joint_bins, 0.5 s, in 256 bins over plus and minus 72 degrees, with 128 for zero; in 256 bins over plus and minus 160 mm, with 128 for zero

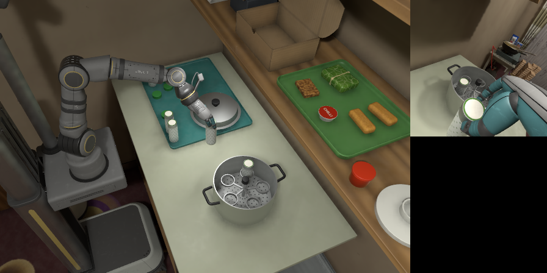R joints -49 12 -58 102 -28 47 97, 521 -115 1053, 34 6 -94, 15 -99 -1, 22, tips 13 15 104, 13 61 105, 6 37 53. Torso joints 518. Base. Camera 192 -879 1952, 24 60 -76, 93 -38 -1

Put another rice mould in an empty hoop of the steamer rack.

169 147 137 111 156 120 102 20 128 128 128 128 128 128 128 128 128 128 128 128 128
